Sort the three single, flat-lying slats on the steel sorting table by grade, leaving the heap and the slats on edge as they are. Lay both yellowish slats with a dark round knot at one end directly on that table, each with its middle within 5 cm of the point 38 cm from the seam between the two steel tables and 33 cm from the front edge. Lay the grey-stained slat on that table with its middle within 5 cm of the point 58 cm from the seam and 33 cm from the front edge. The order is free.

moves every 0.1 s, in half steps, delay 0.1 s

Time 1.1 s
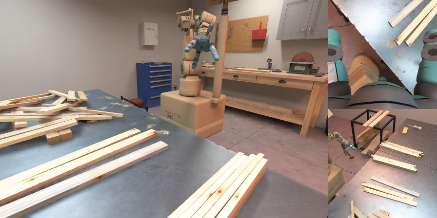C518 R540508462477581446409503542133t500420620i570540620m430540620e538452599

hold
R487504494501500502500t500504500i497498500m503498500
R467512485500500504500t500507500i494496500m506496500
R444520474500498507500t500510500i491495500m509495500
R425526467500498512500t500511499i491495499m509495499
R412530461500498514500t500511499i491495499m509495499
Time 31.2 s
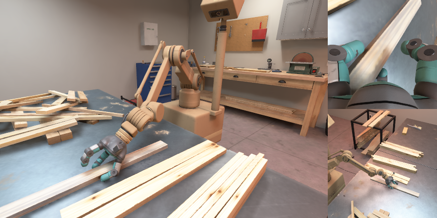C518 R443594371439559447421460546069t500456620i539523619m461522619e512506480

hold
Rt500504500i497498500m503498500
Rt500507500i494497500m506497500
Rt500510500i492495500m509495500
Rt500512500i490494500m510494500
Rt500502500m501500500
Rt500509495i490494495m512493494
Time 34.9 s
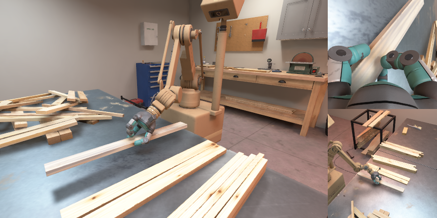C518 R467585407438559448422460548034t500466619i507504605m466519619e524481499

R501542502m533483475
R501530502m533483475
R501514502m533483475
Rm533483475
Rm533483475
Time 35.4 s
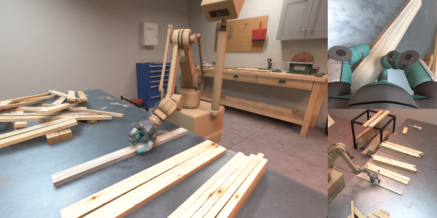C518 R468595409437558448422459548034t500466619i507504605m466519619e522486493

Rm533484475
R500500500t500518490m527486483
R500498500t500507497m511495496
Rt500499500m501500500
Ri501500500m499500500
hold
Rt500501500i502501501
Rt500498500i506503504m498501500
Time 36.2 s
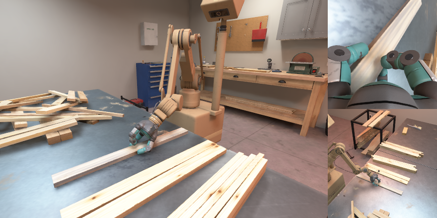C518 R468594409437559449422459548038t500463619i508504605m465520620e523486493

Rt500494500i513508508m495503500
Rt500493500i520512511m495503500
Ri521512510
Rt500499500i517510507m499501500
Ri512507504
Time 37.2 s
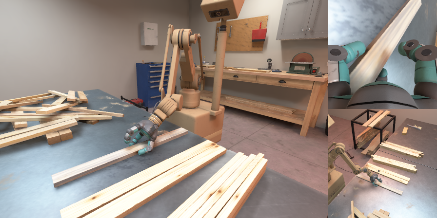C518 R468594409437559449422459548065t500457619i535520619m461523619e523486493

Rt500510497i488493495m513493496
Rt500498501i502501501m499501501
R500498500i507504503m498501502
Rt500495502m497502502
R500496500
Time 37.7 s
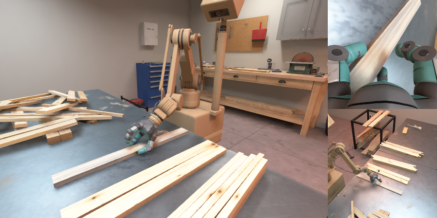C518 R468594409437559449422459548057t500460619i531518618m465520619e523486493

R500476500t500495500i506504500m496502500
R501450502t500493500i508504500m494504500
R506430506t500490500i510506500m491505500
R510418508t500489500i511506500m490506500
R515416512t500490500i509505500m491505500
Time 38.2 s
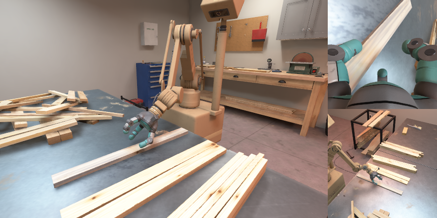C518 R469582409438559449422460548078t500450620i542524620m458524620e525480500

R518422517
R519432519498500501500
R520442516498500504500
R516454511
R513464509
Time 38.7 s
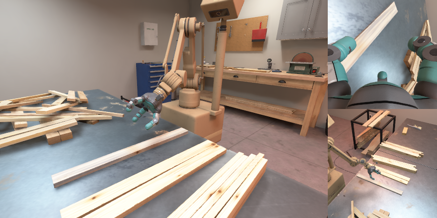C518 R474564413437558448423459548094t500442620i549528620m451528620e532469516

R506480506
R502492503
hold
hold
hold
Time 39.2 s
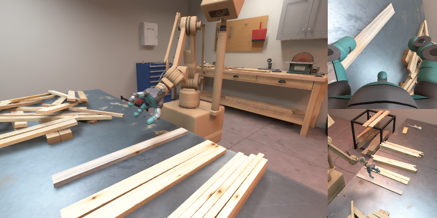C518 R475560414437558448423459549094t500442620i549528620m450529620e534467520

hold
hold
hold
hold
hold
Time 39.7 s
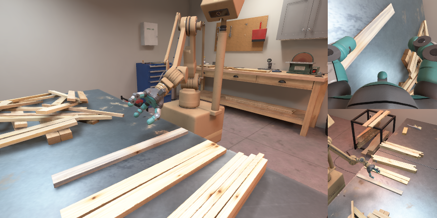C518 R475560414437557448423459549094t500442620i549528620m450529620e534467520

done
